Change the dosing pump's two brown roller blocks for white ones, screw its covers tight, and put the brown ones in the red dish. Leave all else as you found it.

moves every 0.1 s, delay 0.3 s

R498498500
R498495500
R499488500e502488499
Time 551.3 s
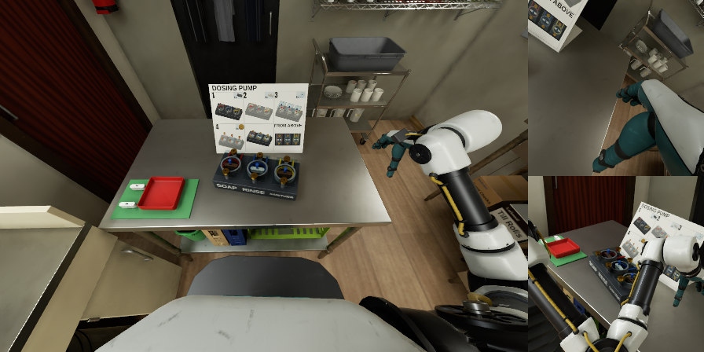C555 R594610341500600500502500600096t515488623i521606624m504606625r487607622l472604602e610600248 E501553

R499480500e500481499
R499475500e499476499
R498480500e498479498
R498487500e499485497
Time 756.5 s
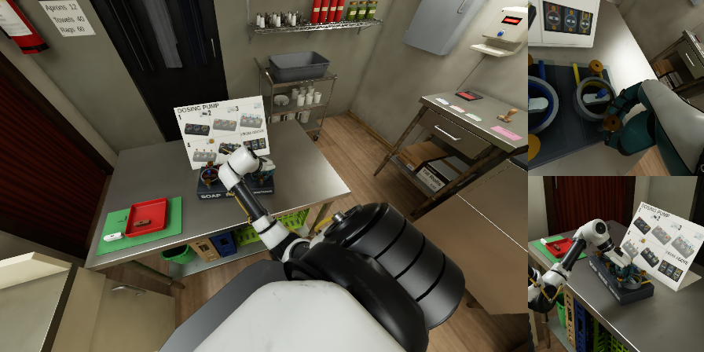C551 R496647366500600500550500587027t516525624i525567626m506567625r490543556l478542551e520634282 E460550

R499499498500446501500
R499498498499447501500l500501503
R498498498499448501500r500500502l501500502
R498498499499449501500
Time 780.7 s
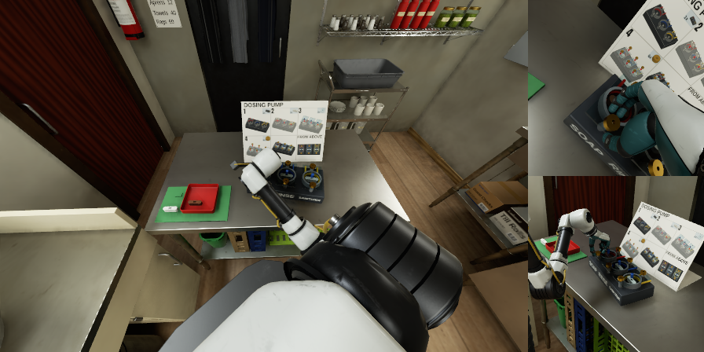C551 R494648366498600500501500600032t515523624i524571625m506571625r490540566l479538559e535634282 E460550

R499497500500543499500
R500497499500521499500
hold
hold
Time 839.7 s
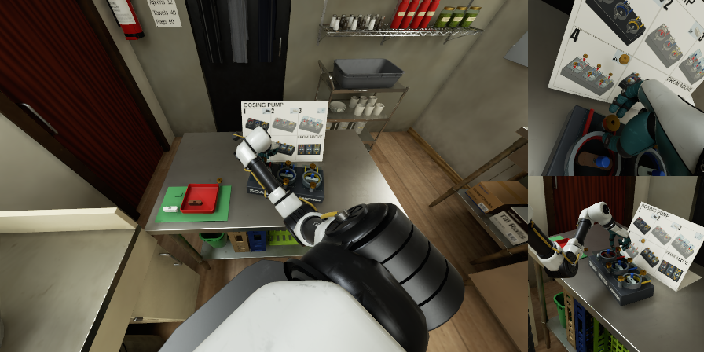C551 R499647393499600500542500591032t515523624i523571625m506571625r491540565l478540558e528626302 E460550

hold
hold
hold
hold
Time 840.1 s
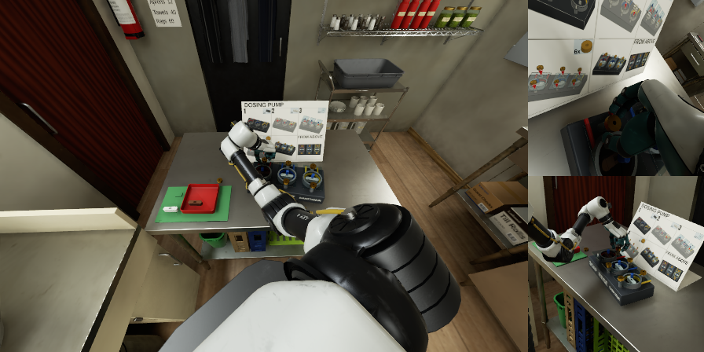C551 R499647393500600500584500555032t515523624i523571625m506571625r491540566l479539559e512620308 E460550

Rt500507500i500494500m500492500
Rt500510500i500490500m500490500
Rt500501500i500501501m500499500
Rt500508498i500499499m500498498r499500499l500500499
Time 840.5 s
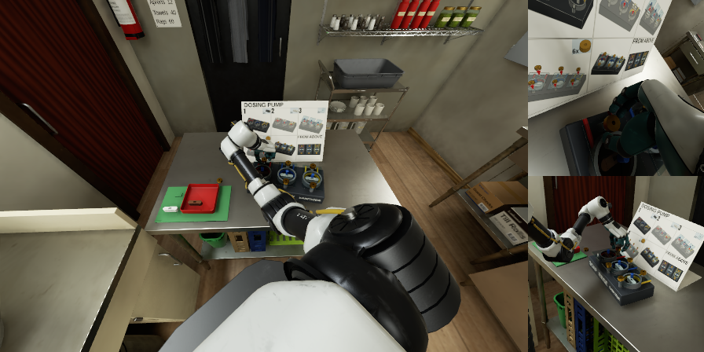C551 R499647393500600500584500555032t515523624i523570625m506570625r491540566l479539559e511619308 E460550

Rt501516495i499495498m500495497r500500497l500500497
Rt502524492i499489497m500490496r500500497l501500497
Rt503525491i499490497m500490496r500500497
Rr500500497l501501498
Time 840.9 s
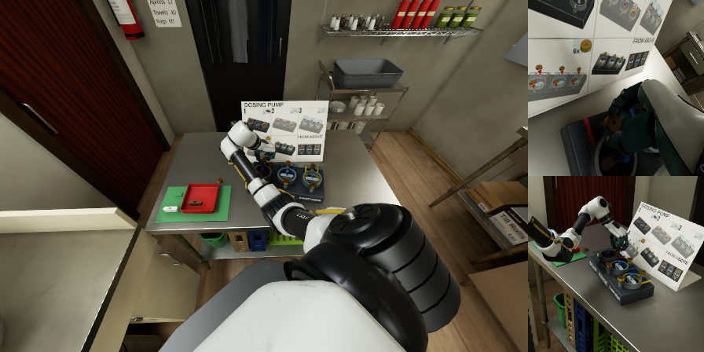C551 R499647393500600500584500555022t515529624i523566625m506565624r490540565l479539559e511619308 E460550

R501498499500494500500t503526491i498489497m499488496l500500498
R501498500500474500500r500500497l500500498
R501498500500455500500r500500497l500500498
R501498499500446500500
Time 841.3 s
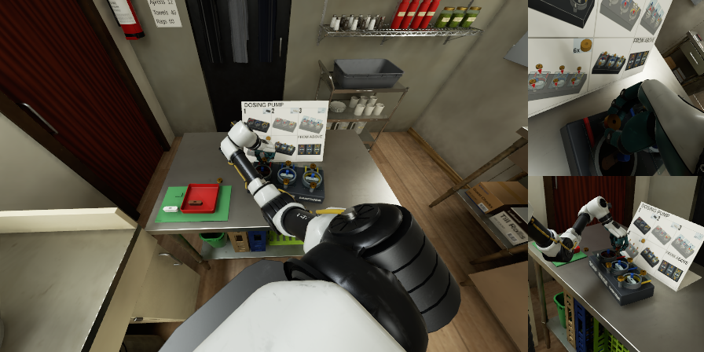C551 R499647393500600500583500555018t515531624i524564624m507564624r490540561l479540556e511619308 E460550

R501498499501444500500t503526490r500501498l500501498
R500498500501444501500
R500498500500443501500
R499499500500443500500t500526490i499488496m500491496r499501499l500501499
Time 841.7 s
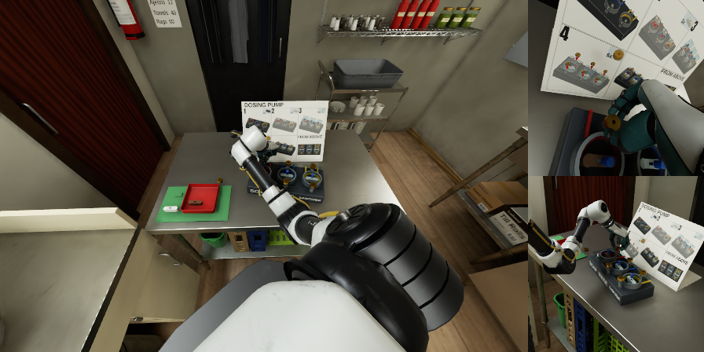C551 R499647393501600499536501593017t516531624i523564625m506562624r491540559l479540553e523625304 E460550

R499499499500444501500
R499498499500448501500
R499499499500450501500r500501499l500501499
R499499499500451501500
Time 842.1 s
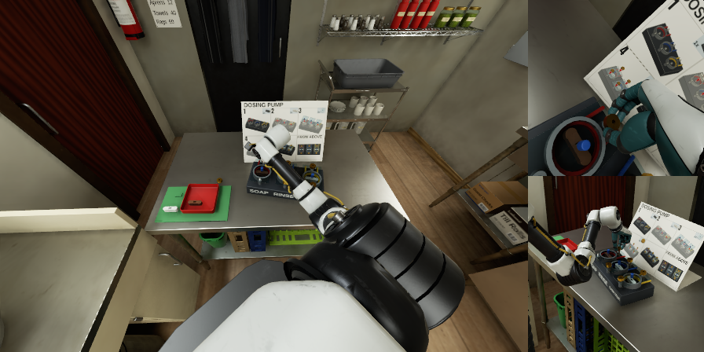C551 R499647393502600500459501591017t517531624i523564625m506562624r490541557l479541552e547622305 E460550

R499498498499451501500
R499499499499450501500
R499499499499450501500
R499497498500459501500
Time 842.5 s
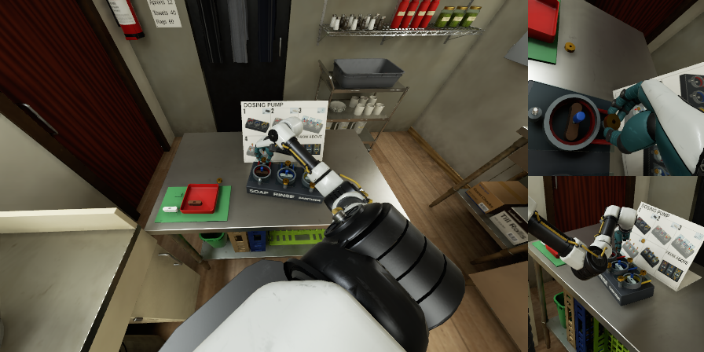C551 R499647393501600500410501543017t516531624i524565625m506562624r490542556l478542551e557612313 E460550

R499496497500476500500
R499495498500492500500
R499493498
R500493498
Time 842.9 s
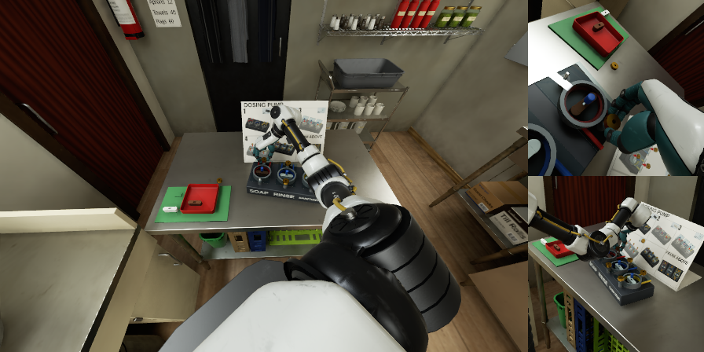C551 R499647393500600500402500482017t515531624i524564625m506563625r490542556l478542551e545605323 E460550

R500495498
hold
hold
R499485496500501500500
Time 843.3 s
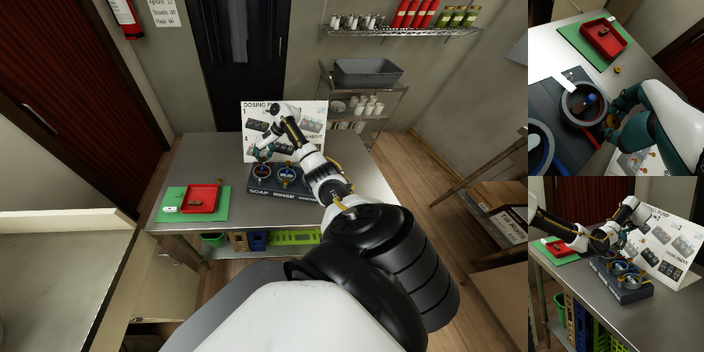C551 R499646392500600500402500479017t515531624i524564625m506563625r490542556l478542551e542604325 E460550

R498474491500504500500
R497477480501510500500
R495489467500515500500
R493496458500519500500
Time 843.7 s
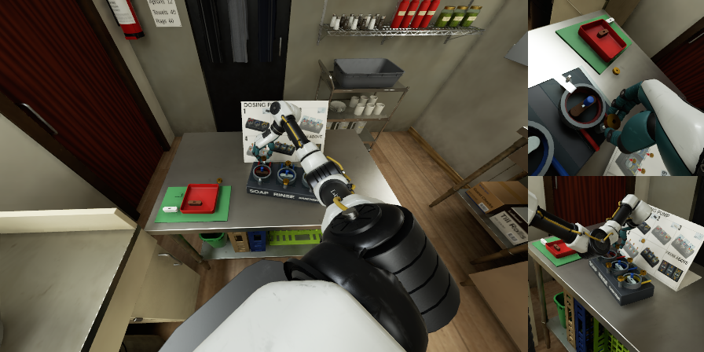C551 R499642392500600500402500480017t515531624i524564625m506563625r490542556l478542551e543604324 E460550

R491497452500522500500
R489499446500524500500
R488499442500525500500
R487501444499526501500
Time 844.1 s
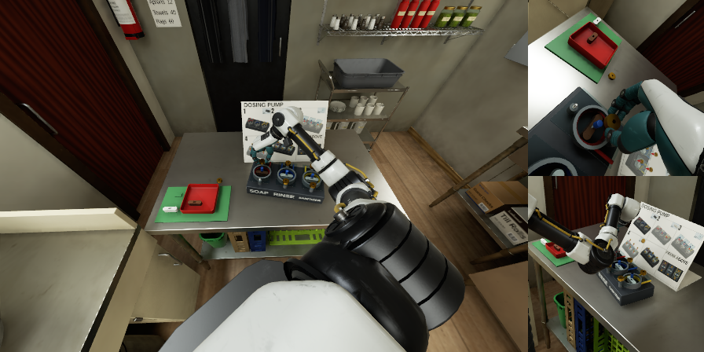C551 R496638379501600500400501503017t515531624i524564625m506563625r490542556l478542551e560606317 E460550

R488509454499525501500
R491518464500524501500
R493526473500523500500
R495536480500523500500
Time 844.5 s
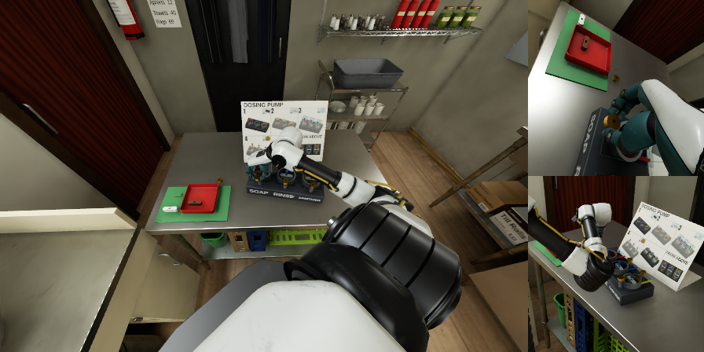C551 R492639357501600500407501538017t515531624i524564625m506563625r490542556l478542551e577606304 E460550

R496543486500523499500
R497543489500520499500
R497538492500516499500
R498531495500510499500
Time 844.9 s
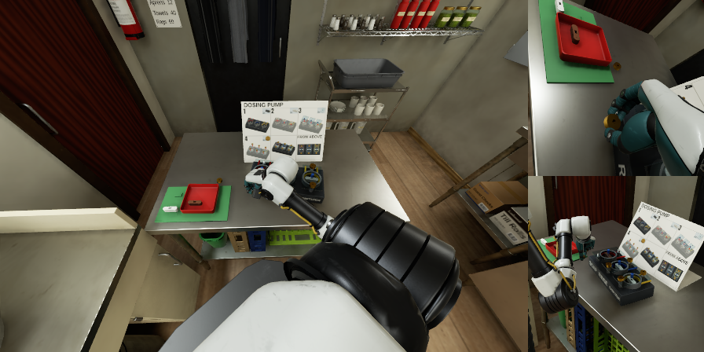C551 R490652347499600500425499566017t515531624i524564625m506563625r490542556l478542551e564627281 E460550

R499522498500505499500
R499514499
R499509500
R498504499
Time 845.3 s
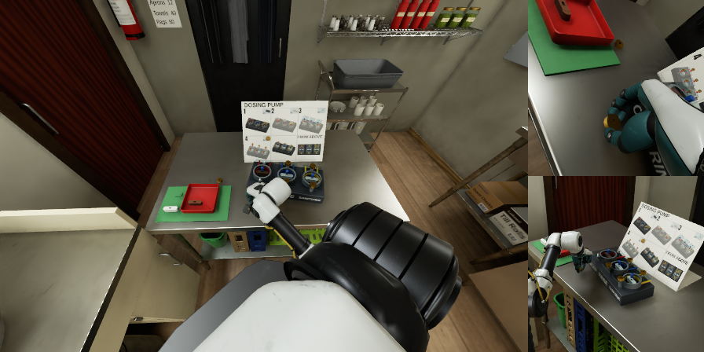C551 R490666344500600500440500580017t515531624i524564625m506563625r490542556l478542551e550635263 E460550

hold
R499499499
hold
hold
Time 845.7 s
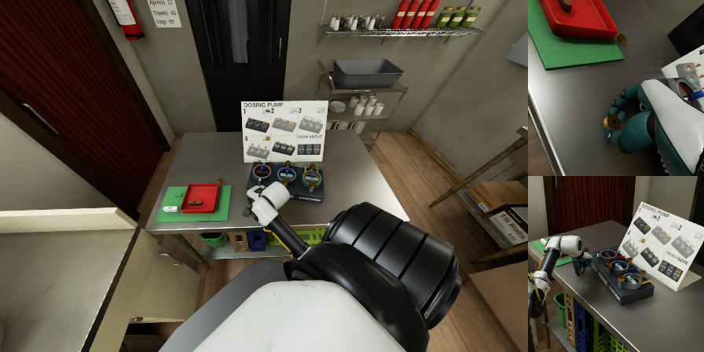C551 R489670344500600500440500580017t515531624i524564625m506563625r490542556l478542551e548635260 E460550

hold
R499499501
R498499501
hold
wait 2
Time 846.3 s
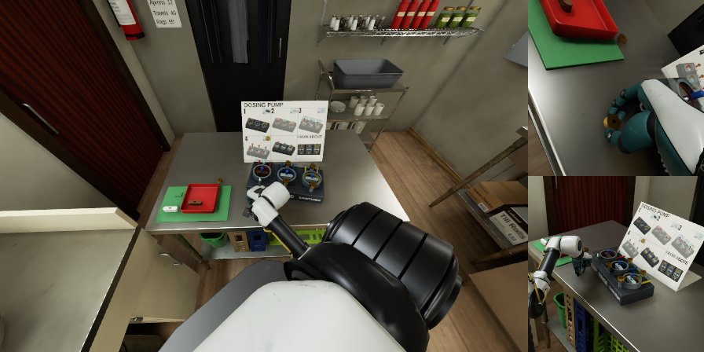C551 R490670344500600500440500580017t515531624i524564625m506563625r490542556l478542551e549635261 E460550

Rt501513496i499493498m500494498
Rt500499500i500499500m500499500
Rt500498500i500502500m500502500
R499497500500501500500t500496500i500504500m500504500
R499487500500503500500t500493500i500509500m500508500r500499502l500499501
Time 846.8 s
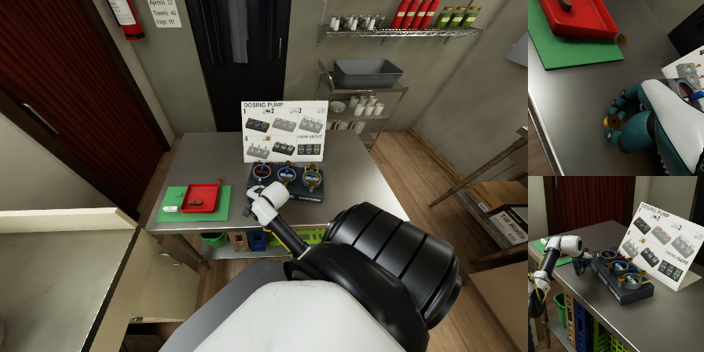C551 R489670344500600500440500580017t515531624i524565625m506563625r490542556l478542551e548635261 E460550

R499474501500506500500t500492500m500508500r500497503l501497503
R500460505500516500500t500495500i500503500m500505500r500499506l500499504
R501451509500527500500r500499504l500499503
R501446513500534499500r500500503l500499506
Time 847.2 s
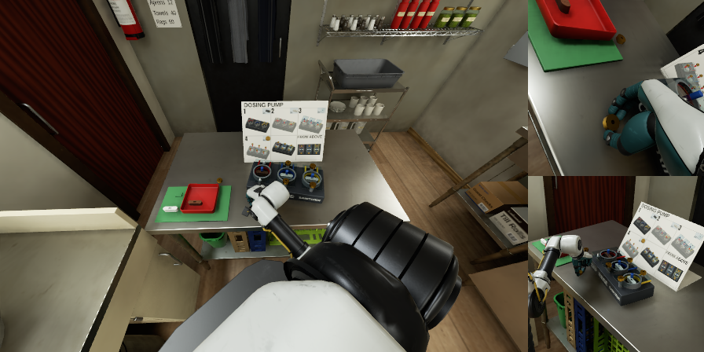C551 R489668344500600500442500581027t515526624i524569625m506567625r490542556l478542551e548635261 E460550

R502448519500537499500r500500502
R504461531500539499500r500500502
R508475543499539499500r500500502
R510487550500537499500r500500502
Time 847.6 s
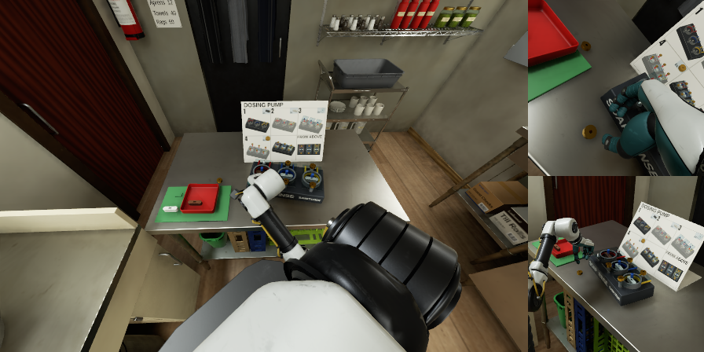C551 R490650348500600500471500596036t515521624i524572625m506572625r490540562l478540556e535637264 E460550

R510495549500532499500r500500502
R508498540500526499500l501500500
R506498531501520499500
R504498522501515500500
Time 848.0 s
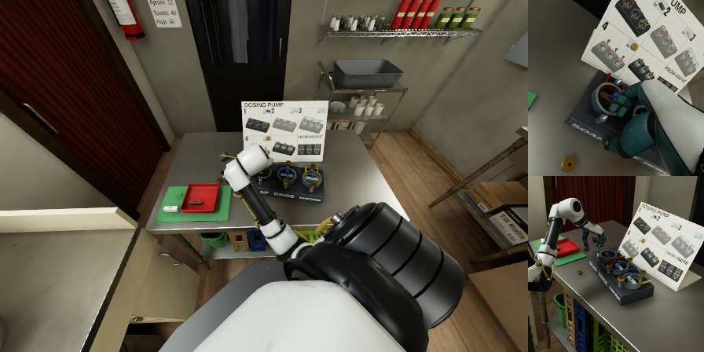C551 R494638363500600500525501597036t515521624i524572625m506572625r490540564l478539559e522634283 E460550

R503498515501511500500
R502498508
hold
hold
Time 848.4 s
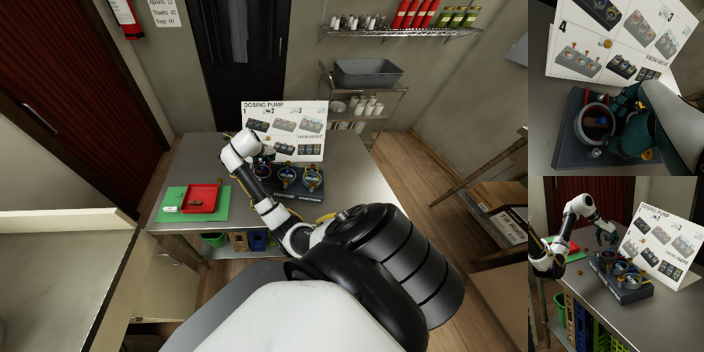C551 R496639377500600499553501585036t515521624i524572625m506572625r490540566l479539559e518628295 E460550

hold
hold
R499498498
R499498497
R500498497
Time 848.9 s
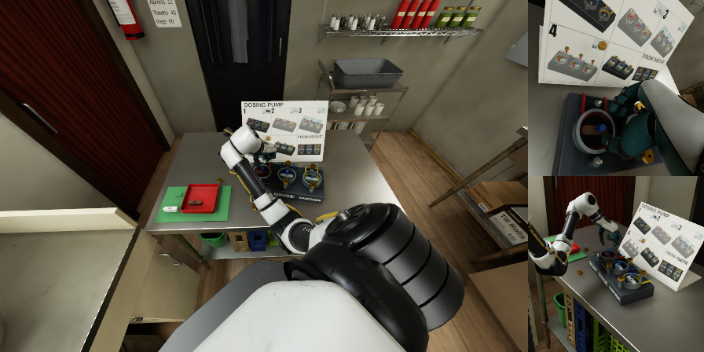C551 R497638380500600500557500582036t515521624i524572625m506572625r490540566l479539559e517627298 E460550

hold
hold
hold
R500507499t500504500i500496500m500496500
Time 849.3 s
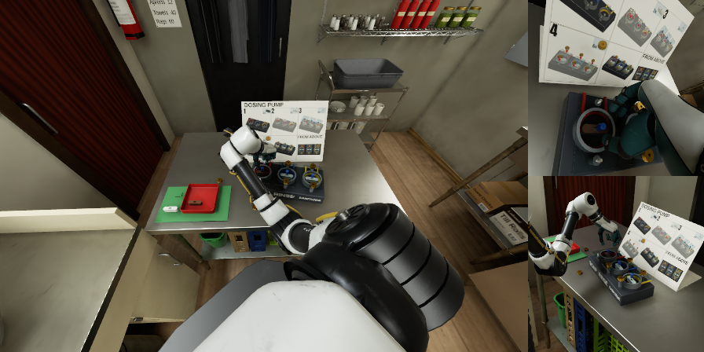C551 R497638379500600500557500582036t515521624i524572625m506572625r490540566l479539559e517628297 E460550

R499515500
R499518499t500504500m500496500
R500515499500501500500t500501500i500501500m500499500
R500511499t501510498i499496499m500496499r500500499l500501499
R500507499t500503500i500499500m500498500r500501500l500501500
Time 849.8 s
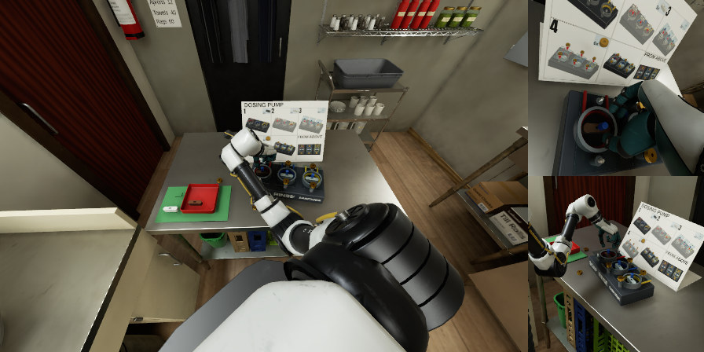C551 R497642379500600500557500582030t515524624i524569625m506570625r490540566l479539559e518628296 E460550

R500503499t501513497i499493499m500494498r500501498l500500498
Rt500501500i500501500m500499500r500500501l500500501
Rt500496501i500501501m500502501
Rt499491502
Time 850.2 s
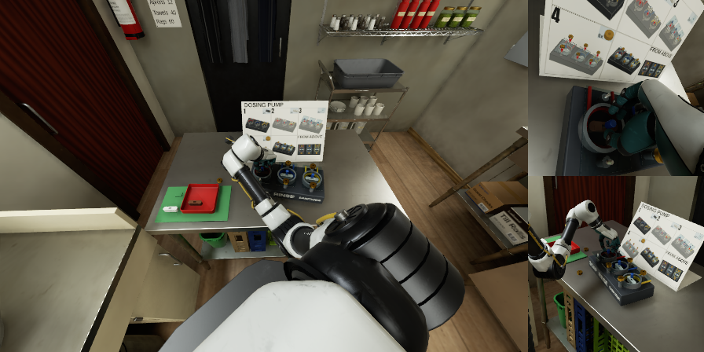C551 R497647380500600500558500582021t515531623i523566624m506566624r490540565l479539559e519629294 E460550

Rt500494502
hold
Rt500506500i500495500m500495500
Rt500507500
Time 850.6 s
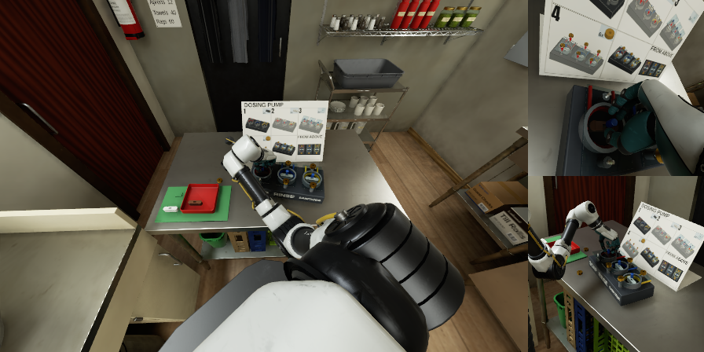C551 R497648380500600500558500582023t515529624i523567625m506566625r490540566l479539560e519629294 E460550

Rt500507500i500494500m500495500
Rt500505500i500494500m500495500
Rt500505500i500494500m500495500
Rt500505500i500494500m500495500
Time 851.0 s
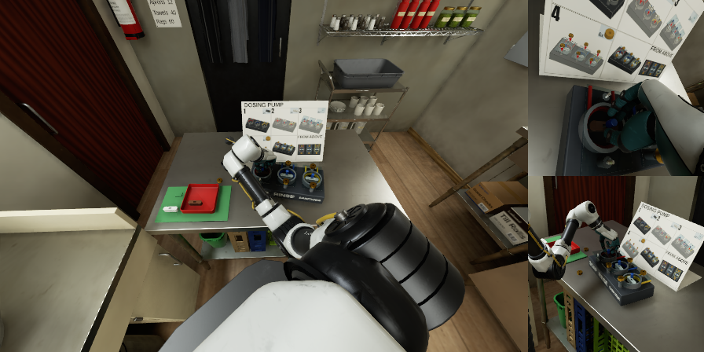C551 R497648380500600500558500582016t515532625i523563626m506563625r490540566l479539560e519629294 E460550

Rt500501500i500494500m500495500
Rt500500499i500499499m500495500
Rm500497500
Rt500509498i499496499m500499499
